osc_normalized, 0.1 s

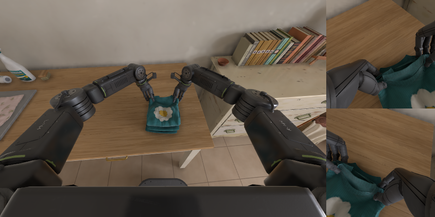R 575 -65 859, -57 33 -75, 80 -1 -60, 3, tips 12 27 105, 18 43 106, 5 42 106, -11 39 102, -23 40 92. L 576 59 859, -57 -32 -75, -80 1 60, 1, tips 14 -34 103, 17 -48 106, 4 -47 105, -11 -40 102, -23 -41 92. Base. Head 0 54. Camera 128 0 1402, 58 0 -82, 0 -100 0

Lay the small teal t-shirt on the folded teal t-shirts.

[-0.007, 0.000, 0.006, 0.000, 0.000, 0.000, 1.00, -0.013, -0.088, 0.053, 0.010, 0.082, 0.037, -0.001, 0.058, 0.019, -0.004, 0.042, 0.004, -0.007, 0.046, 0.003, -0.003, 0.000, 0.003, 0.000, 0.000, 0.000, 0.99, -0.011, 0.088, 0.051, 0.002, -0.066, 0.028, -0.003, -0.046, 0.013, 0.000, -0.029, 0.000, -0.006, -0.031, 0.003, 0.000, 0.000, 0.000, 0.000, 0.000]
